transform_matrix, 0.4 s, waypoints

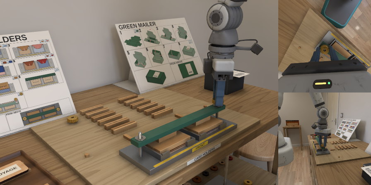R 382 -66 912, 0 0 -100, -53 85 0, 30. Base. Camera 101 644 1191, 59 -74 -33, -79 -62 -2
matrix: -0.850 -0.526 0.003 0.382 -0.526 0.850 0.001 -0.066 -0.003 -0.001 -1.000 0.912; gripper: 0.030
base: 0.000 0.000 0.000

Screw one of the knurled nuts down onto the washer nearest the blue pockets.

matrix: -0.999 -0.048 0.003 0.382 -0.048 0.999 -0.001 -0.066 -0.003 -0.001 -1.000 0.913; gripper: 0.045
